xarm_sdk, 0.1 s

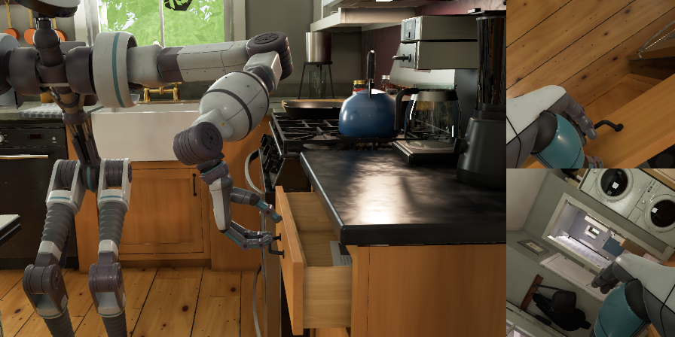R 738 -83 1144, 37 93 6, 93 -37 3, 119, tips 21 -14 152, 30 130 154, 6 130 155. L 618 630 808, -1 91 -42, 1 42 91, 27, tips 21 -35 153, 30 -82 155, 6 -82 155. Camera 1747 582 1198, -98 1 -22, 2 100 -2
right.set_servo_cartesian([737.9, -83.4, 1143.8, 23.7, -86.3, -135.4])
right.set_gripper_position(850)
right.move_thumb(21.3, -13.6, 151.9)
right.move_index(29.9, 129.6, 153.6)
right.move_middle(5.8, 130.2, 154.5)
left.set_servo_cartesian([618.0, 629.6, 808.4, 114.9, -0.6, -179.8])
left.set_gripper_position(192)
left.move_thumb(21.0, -34.7, 153.4)
left.move_index(29.9, -82.0, 154.5)
left.move_middle(5.8, -81.9, 154.8)

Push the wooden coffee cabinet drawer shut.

right.set_servo_cartesian([737.8, -83.1, 1143.8, 23.9, -86.3, -135.5])
right.move_thumb(21.2, -13.5, 151.9)
left.set_servo_cartesian([618.6, 678.5, 808.5, 114.8, -0.4, -180.0])
left.set_gripper_position(224)
left.move_thumb(21.4, -30.0, 154.5)
left.move_middle(5.9, -81.1, 154.8)
